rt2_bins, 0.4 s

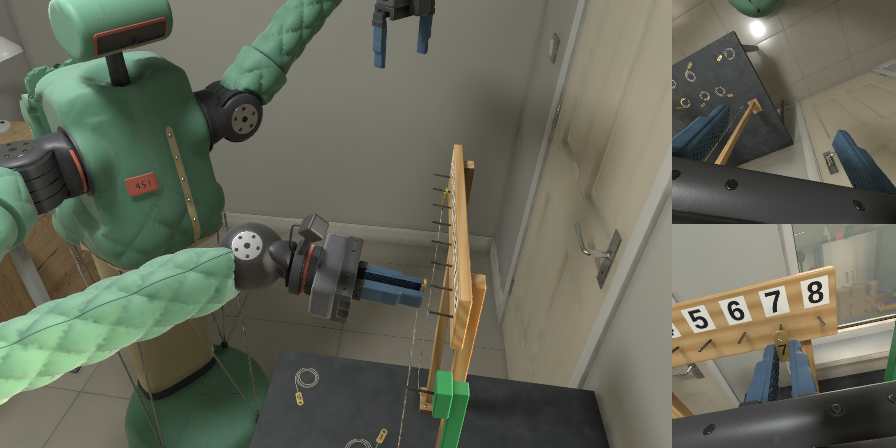R 876 17 570, 78 61 -14, 62 -78 0, 13. L 519 379 704, 0 0 -100, 0 100 0, 110. Camera 1158 -360 1013, -60 54 -59, 67 74 -1

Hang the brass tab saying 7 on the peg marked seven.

0 132 131 127 128 128 128 255 128 128 128 128 128 128 0
